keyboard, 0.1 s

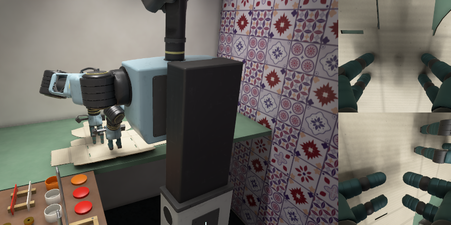R -263 568 1023, -20 87 46, -35 -50 79, 20, tips 19 -18 109, 19 18 109, -19 18 109, -19 -18 109. L -362 592 1111, 1 100 -1, -40 1 91, 68, tips 19 47 131, 19 -38 130, -19 -47 131, -19 47 131. Base. Camera 607, 1 37 93, 100 -1 0

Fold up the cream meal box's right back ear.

R> d4 r6 w1 L> z2
